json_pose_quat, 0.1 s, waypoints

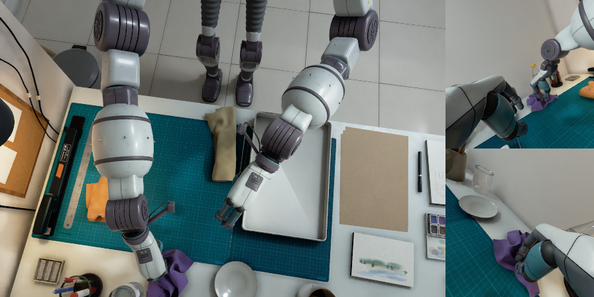R 977 -91 25, 1 0 -100, 94 33 1, 0, tips 21 52 151, 29 69 154, 6 68 153. L 820 78 123, 39 -34 -86, -86 19 -47, 30, tips 21 -32 153, 30 -83 155, 6 -83 155. Base. Camera 924 78 1038, -29 -3 -96, -14 99 1
{"right": {"position": [0.977, -0.091, 0.025], "rotation": [0.004, 0.578, 0.816, 0.001], "gripper": 0.000, "thumb": [0.021, 0.052, 0.151], "index": [0.029, 0.069, 0.154], "middle": [0.006, 0.068, 0.153]}, "left": {"position": [0.820, 0.078, 0.123], "rotation": [0.053, -0.579, 0.770, -0.263], "gripper": 0.030, "thumb": [0.021, -0.032, 0.153], "index": [0.030, -0.083, 0.155], "middle": [0.006, -0.083, 0.155]}, "base": [0.000, 0.000, 0.000]}

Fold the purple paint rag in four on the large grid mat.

{"right": {"position": [0.973, -0.092, 0.037], "rotation": [0.014, 0.583, 0.812, 0.021], "thumb": [0.022, 0.058, 0.149], "index": [0.029, 0.064, 0.152], "middle": [0.006, 0.066, 0.153]}, "left": {"rotation": [0.058, -0.579, 0.769, -0.265], "thumb": [0.021, -0.034, 0.153], "index": [0.030, -0.082, 0.155]}}
